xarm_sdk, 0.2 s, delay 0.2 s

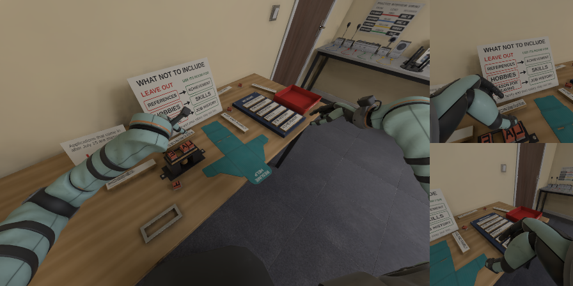R 468 -431 1039, 40 58 -71, 82 -57 0, 27, tips 13 12 104, 13 66 106, 5 37 62. L 529 24 1008, 38 -51 -77, -82 -57 -3, 27, tips 13 -12 105, 12 -66 106, 5 -37 62. Base. Camera 152 -16 1343, 64 -15 -75, -19 -98 3
right.set_servo_cartesian([468.1, -430.6, 1039.0, -179.6, -44.9, 55.2])
right.set_gripper_position(281)
right.move_thumb(12.7, 12.4, 104.2)
right.move_index(12.9, 66.4, 105.5)
right.move_middle(5.3, 37.0, 61.9)
left.set_servo_cartesian([528.6, 23.9, 1008.2, -178.0, -39.7, -56.7])
left.set_gripper_position(284)
left.move_thumb(12.7, -12.0, 104.5)
left.move_index(12.3, -66.4, 105.8)
left.move_middle(5.0, -36.6, 62.2)
base.move(0.0, 0.0, 0.0)

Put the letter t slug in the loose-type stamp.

right.set_servo_cartesian([468.3, -431.4, 1038.4, -179.5, -44.9, 55.2])
right.set_gripper_position(286)
right.move_thumb(12.8, 12.3, 104.2)
right.move_index(12.9, 66.9, 105.5)
right.move_middle(5.3, 37.0, 62.0)
left.set_servo_cartesian([528.9, 23.1, 1007.9, -178.0, -39.6, -56.7])
left.set_gripper_position(281)
left.move_thumb(12.7, -11.6, 104.5)
left.move_index(12.2, -67.0, 105.7)
left.move_middle(5.1, -36.7, 61.9)
base.move(32.2, -90.3, 5.2)
